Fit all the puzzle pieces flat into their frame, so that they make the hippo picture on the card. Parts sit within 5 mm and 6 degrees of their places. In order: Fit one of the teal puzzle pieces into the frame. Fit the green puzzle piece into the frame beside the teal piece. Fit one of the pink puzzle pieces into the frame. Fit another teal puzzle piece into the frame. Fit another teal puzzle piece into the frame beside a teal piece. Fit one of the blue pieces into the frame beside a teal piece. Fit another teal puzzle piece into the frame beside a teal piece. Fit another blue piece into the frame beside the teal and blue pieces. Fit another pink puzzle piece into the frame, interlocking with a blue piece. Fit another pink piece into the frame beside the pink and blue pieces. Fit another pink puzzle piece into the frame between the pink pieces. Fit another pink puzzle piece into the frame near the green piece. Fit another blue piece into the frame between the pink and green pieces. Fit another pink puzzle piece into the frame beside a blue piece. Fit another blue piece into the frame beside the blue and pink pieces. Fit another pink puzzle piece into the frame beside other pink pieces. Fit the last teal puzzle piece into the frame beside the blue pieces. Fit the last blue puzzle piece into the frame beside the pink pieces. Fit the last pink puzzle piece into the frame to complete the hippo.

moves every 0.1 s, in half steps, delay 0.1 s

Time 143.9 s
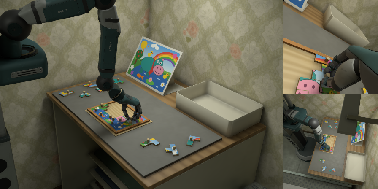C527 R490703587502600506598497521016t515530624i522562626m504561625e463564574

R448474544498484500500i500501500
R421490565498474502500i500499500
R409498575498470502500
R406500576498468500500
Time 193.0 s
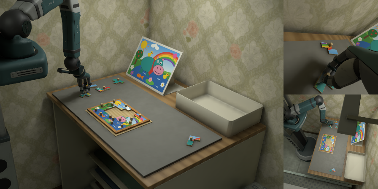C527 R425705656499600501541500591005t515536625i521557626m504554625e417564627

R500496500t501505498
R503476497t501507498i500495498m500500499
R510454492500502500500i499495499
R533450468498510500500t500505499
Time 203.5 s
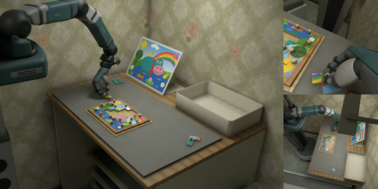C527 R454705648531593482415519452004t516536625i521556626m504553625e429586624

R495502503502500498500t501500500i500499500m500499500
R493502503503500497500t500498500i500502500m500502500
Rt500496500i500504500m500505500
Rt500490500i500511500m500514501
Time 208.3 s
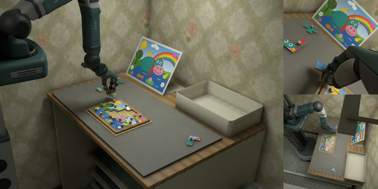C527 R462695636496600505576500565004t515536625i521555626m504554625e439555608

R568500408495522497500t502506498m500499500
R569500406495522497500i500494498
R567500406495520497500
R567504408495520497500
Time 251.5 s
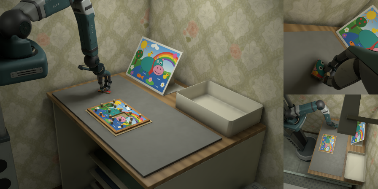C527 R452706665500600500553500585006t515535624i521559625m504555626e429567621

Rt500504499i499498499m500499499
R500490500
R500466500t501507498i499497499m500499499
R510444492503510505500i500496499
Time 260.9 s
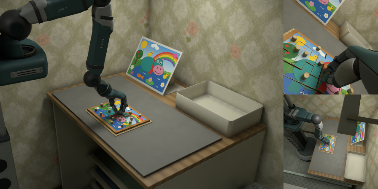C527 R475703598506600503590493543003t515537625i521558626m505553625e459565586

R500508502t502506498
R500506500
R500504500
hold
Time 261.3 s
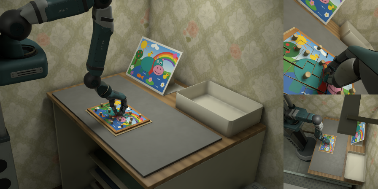C527 R475704598506600503590493543003t515538625i521558626m505553625e459566586

hold
R500502500500500498500t501504499i500496499
R500502500501500496500t500501500i500499500m499500500
Rt500499500i500501500m500501500
R500500500t500497500i500503500m500504500
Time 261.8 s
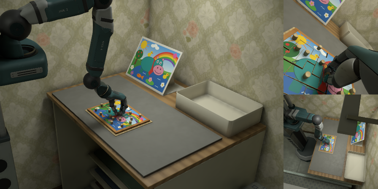C527 R475704598508600503590492543004t515537625i521558626m504553625e460567587

R500498500t500495500i500505500m500506500
R500490500t500487499i500512499m500515500
R498468500t500490499i500508499
R498446498t500494500i500504499m500508500
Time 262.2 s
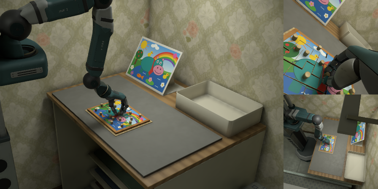C527 R475702598508600503590492543020t515529624i521566626m504563625e459564586

R499424496500502502500
R497406495
R494398491497502505500
R491400484496502511500
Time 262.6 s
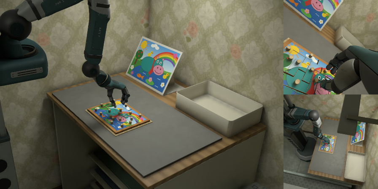C527 R475687598507600504590492542027t515526625i521568625m504568625e454549584

R480412467492506521500
R474428449488510528500
R473440443487512534500
R477446444487512534500
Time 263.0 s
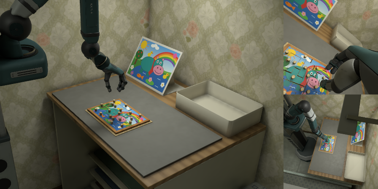C527 R470668590494600497592507538027t515526625i521568625m504568625e440526574

R479454457490510527500
R481464472495506515500
R491480486496502507500
hold
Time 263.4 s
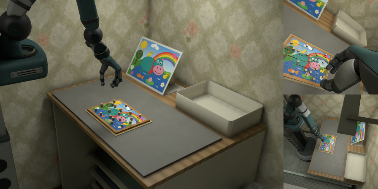C527 R464658581475597492592526530027t515526625i521568625m504568625e428515565

R502500498
hold
hold
hold
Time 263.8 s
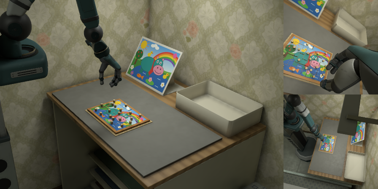C527 R464657581474596491591528530027t515526625i521568625m504568625e427514565

hold
hold
hold
hold
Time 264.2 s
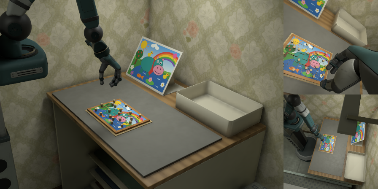C527 R464657581474596491591528530027t515526625i521568625m504568625e427514565

hold
hold
hold
hold
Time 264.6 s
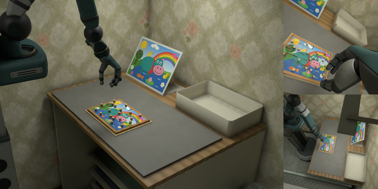C527 R464657581474596491591528530027t515526625i521568625m504568625e427514565

done
